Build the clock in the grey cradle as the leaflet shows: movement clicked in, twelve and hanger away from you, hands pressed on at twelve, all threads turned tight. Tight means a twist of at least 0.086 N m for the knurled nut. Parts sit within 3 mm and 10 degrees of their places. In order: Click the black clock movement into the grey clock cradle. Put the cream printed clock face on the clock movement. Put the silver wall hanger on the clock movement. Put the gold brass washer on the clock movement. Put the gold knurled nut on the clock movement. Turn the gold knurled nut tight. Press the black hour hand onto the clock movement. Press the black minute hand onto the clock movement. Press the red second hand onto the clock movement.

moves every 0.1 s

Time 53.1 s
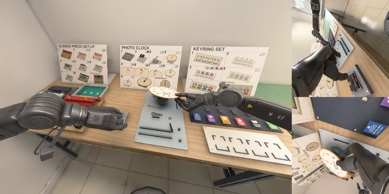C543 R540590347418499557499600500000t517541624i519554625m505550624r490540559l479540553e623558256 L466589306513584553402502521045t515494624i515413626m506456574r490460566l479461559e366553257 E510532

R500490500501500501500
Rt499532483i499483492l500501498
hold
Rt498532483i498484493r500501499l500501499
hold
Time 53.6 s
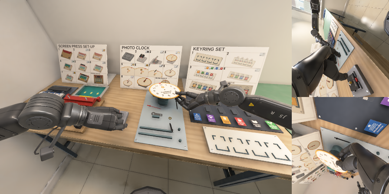C543 R539588348418498558498600501000t517540624i527553625m505551625r490541557l478542551e623558256 L466589306513584553402502521045t515494624i515413626m506456574r490460566l479461559e366553257 E510532

Ri496486494r500502499
Ri493490495 Li500499500
Lt500504500i500495500
Rt500533482i495487494r499501500 Lt500511500i500488500
Ri496484493 Lt500516499i500485499
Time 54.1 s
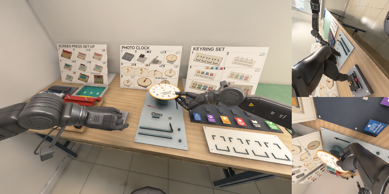C543 R540588348418498558498600501000t516541624i525554625m505552625r490543556l478542551e623558256 L466589306513584553402502521056t515501625i515403626m506456574r490460566l479461559e366553257 E510532

Lt500514498i500488498
hold
Ri494487493
hold
hold
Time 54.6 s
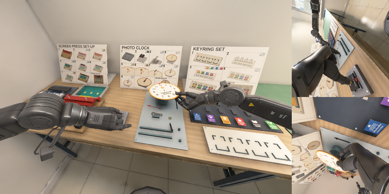C543 R540588348418498558498600501000t516541624i524554625m505552625r490543556l478542551e623558256 L466589306513584553402502521071t515512623i515395624m506456574r490460566l479461559e366553257 E510532

Rt500532483i496484493
R507498497501500500500 L507500504498496500500t500488502i500504502
R520496493502501499500e509497485 L518502512493490500500t500484501i500510501
R535494489504501499500e515498473 L531504522488483500500t500483496i500511501
R546492485505502499500 L542506530483477500500t500487490i500512498
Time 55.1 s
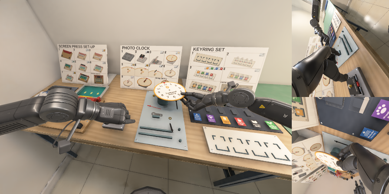C543 R549587345419497558500600504000t516540624i526553625m505552625r490543556l478542551e626558251 L474591312505589545400503505048t515494622i515406625m506456574r490460566l479461559e371553269 E510532

R553492482506502499500 L549508535481472499500t501488483i500511490
R555491482506502499500 L551510537480470497500t501491487i501513484
R554491482506501498500 L551513538481469495500t501491492i501511485
R549492483506501498500 L548515537482471493500t500496497i501510491e551505542
R540493486505501499500 L542516533484474493500t500496499i500504497
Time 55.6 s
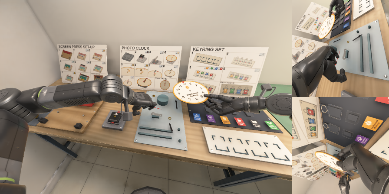C543 R573584337421494560503599514000t516540624i526553625m505552625r490543556l478542551e633559231 L497598328497599513410503457026t516481607i516425608m506456574r490460566l479461559e396553298 E510532

R530494490504502499500 L534515527488479493500t500497499i500503499
R520495493 L525516520492485495500t500498499i500502499
R509497496 L515517513496491497500t500493499i501508498m500500498r500499498l500500498
R503497498 L508514507498496498500t501500500i500501500m500500501r500499500l500500501
L503509503t501496499i501506499m500500499r500500499l500500499
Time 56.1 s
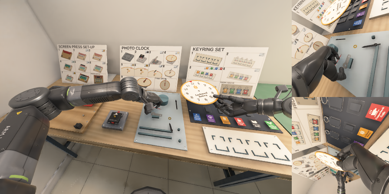C543 R581583335421493561504599516000t516540624i526553625m505552625r490543556l478542551e634559224 L507605336502600501419502441019t517477606i517430607m506456574r490459565l479461559e408558305 E510532

Lt500502501i499497502m500500501r500500501l500500501
Li500498501
Lr500500501
Ri494484492
hold
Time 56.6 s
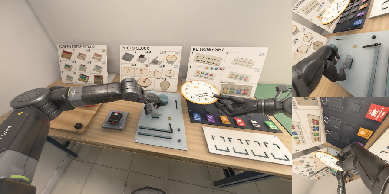C543 R581583335421493561504599516000t515541624i524553625m505552625r490543556l478542551e634559224 L507606336502600502419503441021t516478607i517428608m506456574r490460566l479461559e409559305 E510532

hold
hold
R498498499
R497498499 L498499500
hold
hold
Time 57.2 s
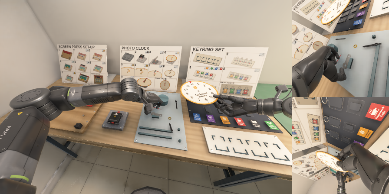C543 R581583335421493561504599516000t515541624i523553625m505552625r490543556l478542551e634559224 L507606336502600502419503441021t516478607i517428608m506456574r490460566l479461559e408559305 E510532

hold
L499505499500499500500
L499511498
L499515498
L499513499
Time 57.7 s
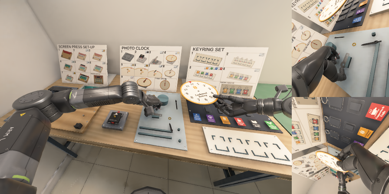C543 R581583335421493561504599516000t515541624i523553625m505552625r490543556l478542551e634559224 L507611336502600502420503440021t516478607i517428608m506456574r490460566l479461559e408561305 E510532

Rt499532482i496483491m500487493 L499510499
L499507499
Rm499488494 L499505499
Rt501533482i495486493m496489495 L499505499
Ri495488495m497487494
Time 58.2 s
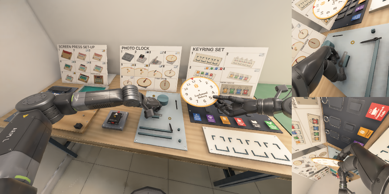C543 R581583335421493561504599516000t508541623i520550623m506555626r490543556l478542551e634559224 L507614336502600502420503440021t516478606i517428608m506456574r490460566l479461559e409563304 E510532

Rt506532483i497488495m499483491
R499499500 Lt501501500
Rt512528486i497492495m495480488
Rt515526487i497493496m497477486
Rt516521491i498496498m498483491 Li499500500
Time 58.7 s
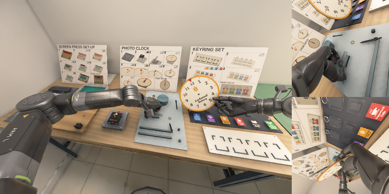C543 R581583335421493561504599516000t504547620i522545622m509557627r490543556l478542551e634559224 L507614336502600502420503440021t516478606i517428607m506456574r490460566l479461559e409563304 E510532

Rt516517493i499498499m497485492
Rt517514495i499498499 Lt501501501
Rt518513496
Rt516511496m498486492
Rt515511496m496486493 Li499499501
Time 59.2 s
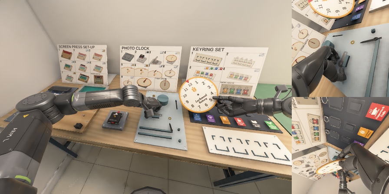C543 R581583335421493561504599516000t508544622i522550624m509557627r490543556l478542551e634559224 L507614336502600502420503440021t516478606i517428607m506456574r490460566l479461559e409563304 E510532

Rt515511496i499495498 L499501499t501501502
R499498499500500501500t515512496m496485492
R499498499495499504500
R499499499490499508500m499488494
R498498500486499511500t504516494m500493497
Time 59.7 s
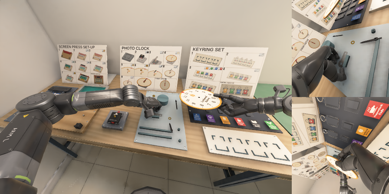C543 R581583335421493561497600508000t520539624i523553625m506550624r490543556l478542551e634559226 L507614336502600502420503440021t516478607i517428608m506456574r490460566l479461559e409563305 E510532

R498499500487499511500t501517494m500496498
R499498500491499507500 Li500499500
Rt500517494
hold
hold
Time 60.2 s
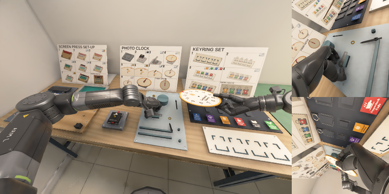C543 R581583335421493561488599497000t518539625i523553625m505552625r490543556l478542551e634559228 L507614336502600502420503440022t517478607i517427608m506456574r490460566l479461559e409563305 E510532

Lt501497500i500503500
Rt500516494i499493497 Lt501495500i501505500
Li501505500
Li501505500
Rt499516494 Li500505500
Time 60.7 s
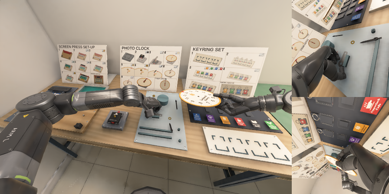C543 R581583335421493561489599497000t518539625i523553625m505552625r490543556l478542551e634559228 L507614336502600502420503440015t517474606i518433608m506456574r490460566l479461559e409563305 E510532

Li500505500
Lt500498500i500505500
Lt501497500i501505500
Rt498516494 Lt500496500i500505500
Lt500499499i500502499
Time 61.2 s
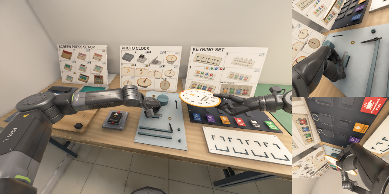C543 R581583335421493561489599497000t517539625i523553625m505552625r490543556l478542551e634559228 L507614336502600502420503440011t517473607i518438608m506456574r490460566l479461559e409563305 E510532

Lt500496498i501504497m500500498r500500498l500500499
Lt501494497i502507496m500500497r500500497l501500497
L499501499i501507497m500500497
Rt497516494 L499498499m500500497r500500497
L499495499m500500497r500500497l501500498
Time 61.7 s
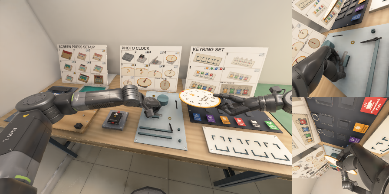C543 R581583335421493561489599497000t517539625i523553625m505552625r490543556l478542551e634559228 L507614336502600502420503440011t518472607i518436608m506456570r490460562l479461556e409563304 E510532

Lm500500497l500500498
L499495499t500497498i501507497m500500497r500500497l500500498
Lt500499499i501505498m500500497l500500498
Lm500500497r500499498l500499498
hold
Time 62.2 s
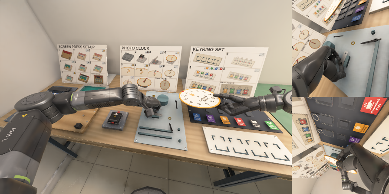C543 R581583335421493561489599497000t516539625i523553625m505553625r490543556l478542551e634559228 L507612336502600502420503440011t518472607i518437608m506456565r490459559l479460553e408562304 E510532

R499499499502500501500t496516493 L499498500r499498499
R499500499505500502500 L499494500
R498500499508500503500 L499489499e500492501
R498500500510500504500t497516494i499495498 L500487499
R499500499510500504500 L499487499m500500501
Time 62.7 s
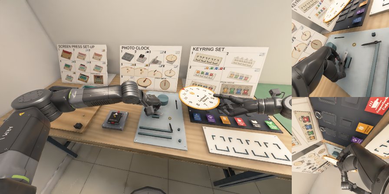C543 R580582335422483560484598508000t514539624i523553625m505553625r490543556l478542551e634561226 L507609336502600502420503440011t518472607i518437608m506456565r490458558l479460553e408560305 E510532

R500500499510500504500 L499489500
R499499499508500503500 L499491499
L499494499
R499499500
hold
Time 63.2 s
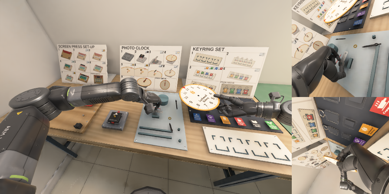C543 R581583335423475558481597516000t514539624i523553625m505553625r490543556l478542551e634563225 L507606336502600502420503440011t518472607i518437608m506456566r490458558l479460553e408558305 E510532

hold
hold
L487493497500488500500
L474486494500476500500
L463479492500466499500
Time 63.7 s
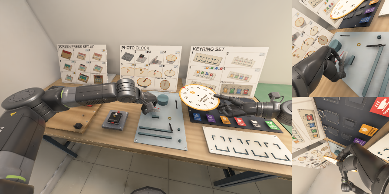C543 R580583335422475558481597516000t514539624i523553625m505553625r490543556l478542551e634563225 L501603334502600502433503426011t518472607i518437608m506456566r490458558l479460553e405557303 E510532

L458477491500461500500t499498498e484486491
L455476491500458500500t499497498i501506497m500499499l500499500e487484492
L455479490500457501500t499496498i501507497m500499498r500499499l500499499e490484494
L455484490500457501500r500499498
L455490491500457501500t500495497i501508496m500500498l500499499
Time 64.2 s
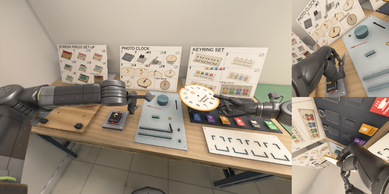C543 R581583335422475558481597516000t514539624i523553625m505553625r490543556l478542551e634563225 L480594331501600503496503400011t516472607i518437608m506455564r490457557l478459552e399551300 E510532

L454497491500457501500i502508496
L454501491499458501500l500500499e498488497
L457504490499459501500e497476496
L460505491500463501500e496472494
L469509493500474501500e497479494
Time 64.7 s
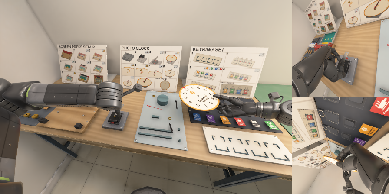C543 R581583335422475558481597516000t514539624i523553625m505553625r490543556l478542551e634563225 L459596327499600503559503419011t516472607i518437608m506455563r490457556l478458551e397544297 E510532

L478513495499485501500e496488495
L488511497499493501500e499493498
L494505499e500493499
R499498499e500496501 L498500499e500494500
Re500496501
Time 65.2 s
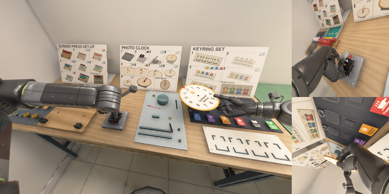C543 R581583335423475558481597516000t514539624i523553625m505553625r490543556l478542551e634563225 L455599326498600502566503425011t516472607i518437608m506455563r490457556l478458551e396540295 E510532

hold
hold
hold
hold
L499500500500499500500
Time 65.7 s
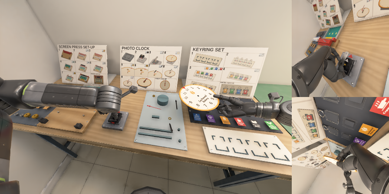C543 R581583335422475558481597516000t514539624i523553625m505553625r490543556l478542551e634562225 L455599326498600502566503425011t516472607i518437608m506455563r490457556l478458551e396540296 E510532

L499500500500497500500t502495497e502494501
L499502500e503493501
L499504500e503494501
L499505499e503498501
L499506499
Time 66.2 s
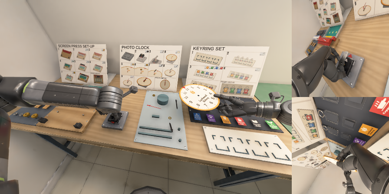C543 R581583335422475558481597516000t514539624i523553625m505553625r490543556l478542551e634562225 L455601326498600502568503427011t518472607i518437608m506455563r490457556l478458551e397537296 E510532

L499505499
L499507499
L499506499
L500505500
L499506499
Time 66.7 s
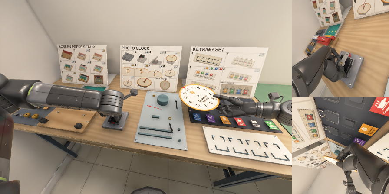C543 R581583335422475558481597516000t514539624i523553625m505553625r490543556l478542551e634562225 L455604326498600502568503427011t517472607i518436608m506455563r490457556l478458551e397539297 E510532

L500507499
L500507500
L500502500t501494497i501509497
Ri500496498
hold
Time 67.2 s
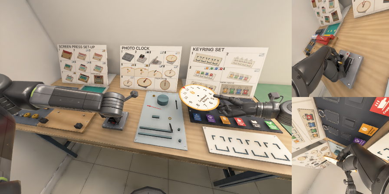C543 R581583335422475558481597516000t514539624i523553625m505553625r490543556l478542551e634562225 L455606326498600502568503427010t518471607i518437609m506455563r490457556l478458551e398540297 E510532

hold
L500499500500494500500
L500499499500489500500e512493506
L500499499500486500500t500494498i501509496e513486506
L500499499500487500500
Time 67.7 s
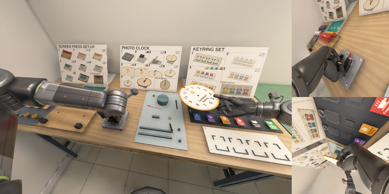C543 R581583335422475558481597516000t514540624i524553624m505554625r490543556l478542551e634562225 L455606326498600502577503437008t518470607i518438609m506455563r490457556l478458551e401538298 E510532

L500499499500491500500t500494497
L500499499500495500500t500494497
L500499499
hold
hold
Lt500495497i502507496m500500501l500500501
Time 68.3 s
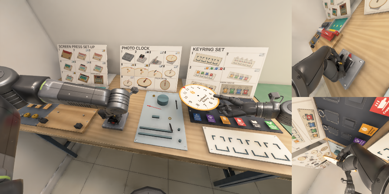C543 R581583335422475558481597516000t514540624i524553624m505554625r490543556l478542551e634562225 L455606326497600502581503442008t518470607i518438609m506455563r490457556l478458551e403537299 E510532

Lt499500500i501501498m500501505r500501504
Lt499505500i499494498m500499507r501503505l501502504
Rt499517493i499496499 Lt499507500i499492499m500501509r500502505l501502507
Lt499508500i498491500m500501507
Lt500503499i500496500r500500502
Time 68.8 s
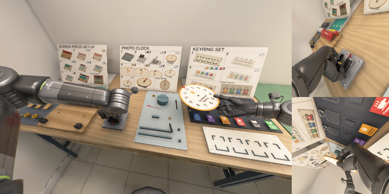C543 R581583335422475558481597516000t514540624i524553625m505554625r490543556l478542551e634562225 L455606326497600502581503442019t517477607i517430608m506457573r490459562l478461558e403537300 E510532

Li500499500m500500502r500500502
Lr500500502l501500501
Lr500500502
L499498499r500500502
Lr500500502
L499498499
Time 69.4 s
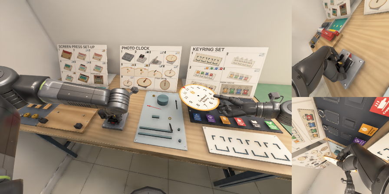C543 R581583335422475558481597516000t514540624i524553625m505554625r490543556l478542551e634562225 L455606326497600502581503442019t517477606i517430608m506457574r490460566l479460559e403537299 E510532

hold
hold
R487496502497500496500t500521490i498493497m500490495e500501501 L499487499e501484496
R473494505493500492500t500522490i498492497m500489495e498491515 L499475500e500475493
R458491507490499488500t500522490e499491514 L498473500501504500500e495478490
R451491508489500487500e492480535 L496481501500509500500e489490489
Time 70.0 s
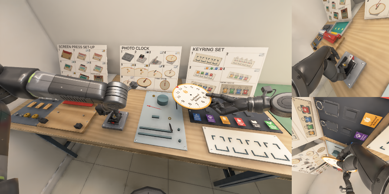C543 R570582337420489559492599507000t514541624i523553625m506554626r490543556l478542551e633560230 L455598326497600502579503439019t517477606i517430608m506457574r490460566l479460559e402530297 E510532

R445494508491500489500e490480538 L494488501500518500500e481496487
R444496507493501492500 L494490502500525500500e475500482
R444500503 L494491502500529499500e469503477
R445502500499502499500 L494492501500530499500e466511475
R448504499 L494493502500529500500
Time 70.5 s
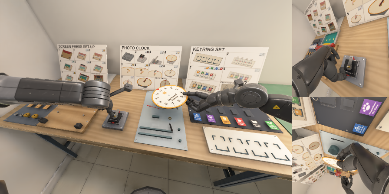C543 R543582340421502561502600499000t514541624i523553625m506554626r490543556l478542551e628552247 L453594327499600502546503411019t517477606i517430608m506457574r490460566l479460559e390531288 E510532

R453502499500502501500 L494493502500530500500
R464502499 L493492503501530500500
R475501499 L493492502501530499500
R486501498500501500500 L494492502501529499500
R493500498 L494492502500529500500
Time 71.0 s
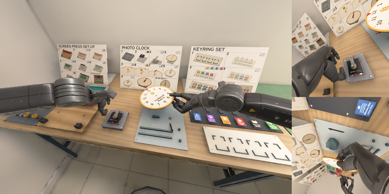C543 R529583339422502562501600499000t514541624i523553625m506554626r490543556l478542551e622550257 L450591329500600503499503400019t517477606i517430608m506457574r490460566l479460559e376539274 E510532

R498499499 L494492502500530500500
L494492502500530500500
L494492502500530500500
L494493502500530500500e492507484
Rt501522491m499488494 L494492503500530499500e494505488
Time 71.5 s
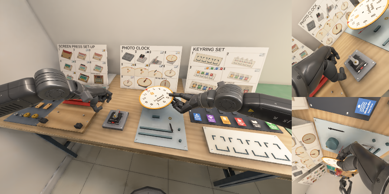C543 R529583340422502563501600499000t514541624i523553625m506554626r490543556l478542551e622550257 L447588330501600502451502413019t517477606i517430608m506457574r490460566l479460559e370545264 E510532

L494492503501530499500e497504493
L494492503501530499500e499502497
L494492502501530500500
L494491502500530500500
L495492502500530500500
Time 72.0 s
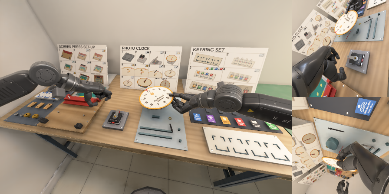C543 R529584340422502563501600499000t514541624i523553625m507554626r490543556l478542551e622550257 L444584332503600501415503447019t517477606i517430608m506457574r490460566l479460559e369546263 E510532

L495492502500530500500
L495493502501530500500
L494492502501530500500
L494492502500531500500e513492520
L495492502500530500500e514490522
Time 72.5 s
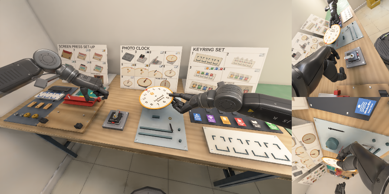C543 R529583340422502563501600499000t514541624i523553625m507554626r490543556l478542551e622550257 L441581333503600500400503495019t517477606i517430608m506457574r490460566l479460559e373543270 E510532

Rt502522490 L496493502500527500500
L497495501500518500500
L498497500500509501500
hold
hold
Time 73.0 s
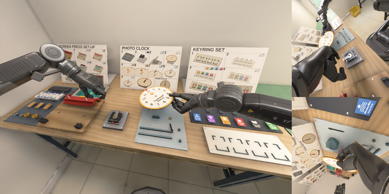C543 R529584340422502563501600499000t515541624i523553625m507554626r490543556l478542551e622550257 L439580334503600499401503517019t517477606i517430608m506457574r490460566l479460559e377541276 E510532

L501499499
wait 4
R502499498 L502499498
Rm498487493
hold
hold
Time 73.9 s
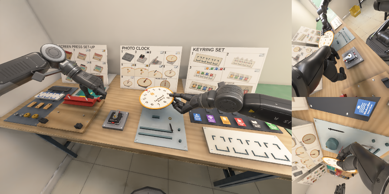C543 R530584340422502563501600499000t515541624i523553625m505554625r490543556l478542551e622550257 L440580334503600499401503517019t517477606i517430608m506457574r490460566l479460559e377541276 E510532

R487502494500502500500
R472504487500505500500m501488494
R456507480501507501500
R449507478501509501500
R444508476501510502500
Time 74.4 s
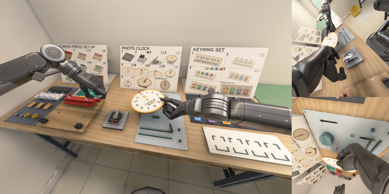C543 R515587334427501569501600499000t515541624i523553625m509554625r490543556l478542551e616552265 L440580334503600499401503517019t517477606i517430608m506457574r490460566l479460559e377541276 E510532

R443507476502511502500m496487493
R442508475502511502500e447527543
R443508475502511502500e439523541
R447507476502510502500t503522490i499492497m502490495e437520534 L501498499
R453507478501509502500e439519526
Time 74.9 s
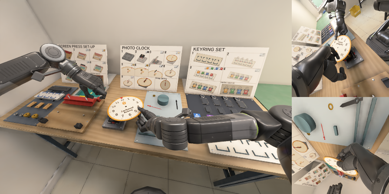C543 R488591323440498580499600502000t514541624i523554625m503553625r490543556l478542551e590564284 L440580334503600499401503517019t517477606i517430608m506457574r490460566l479460559e378541276 E510532

R463507482501507502500
R473508485501506501500m500488494
R480508487501505501500
R484507488501504501500
R490506492
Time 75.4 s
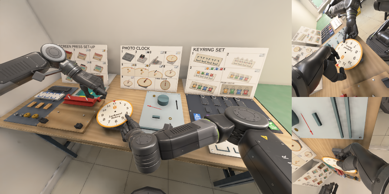C543 R475595316449496586497600504000t516541624i524553625m509553625r490543556l478542551e571572290 L440580334503600499401503517019t517477606i517430608m506457574r490460566l479460559e378541276 E510532

R495502496501501500500m496487493
hold
hold
Rm502490495
Rm504492496
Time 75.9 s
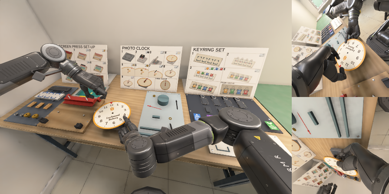C543 R473596315450495586498600504000t515540624i524554625m502552625r490543556l478542551e569572290 L440580334503600499401503517019t517477606i517430608m506457574r490460566l479460559e378541276 E510532

hold
R501501500m501489495
R502504503501500499500m499488494
R503506504
R502504503501500499500
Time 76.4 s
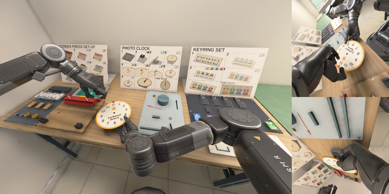C543 R474597317449495586499600505000t515541624i524554625m506554626r490543556l478542551e569573290 L440580334503600499401503517019t517477606i517430608m506457574r490460566l479460559e378541276 E510532

R502502501
hold
R501499499501500500500
hold
hold
